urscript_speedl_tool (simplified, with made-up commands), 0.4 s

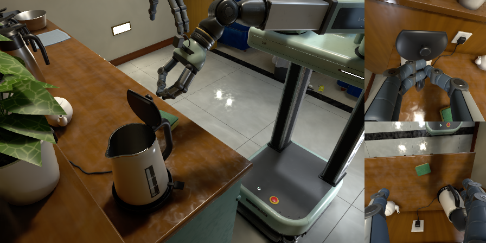R -57 279 780, 0 100 0, 65 0 -76, 126, tips 0 -75 146, 12 74 147, -12 74 147. L -65 377 560, -64 64 -42, -63 -13 76, 0, tips 0 6 145, 12 -6 146, -12 -6 146. Camera 670, -3 65 76, 100 4 0

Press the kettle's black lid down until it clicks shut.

right: speedl(in_tool([0.000, 0.000, 0.000, 0.00, 0.00, 0.00]), a=5)
right: rq_move(0)
right: set_thumb([0.000, 0.000, 0.000])
right: set_index([0.000, 0.000, 0.000])
right: set_middle([0.000, 0.000, 0.000])
left: speedl(in_tool([0.122, -0.027, 0.118, 0.00, 0.00, 0.00]), a=5)
left: rq_move(255)
left: set_thumb([0.000, -0.039, -0.022])
left: set_index([0.000, 0.030, -0.015])
left: set_middle([0.000, 0.030, -0.015])
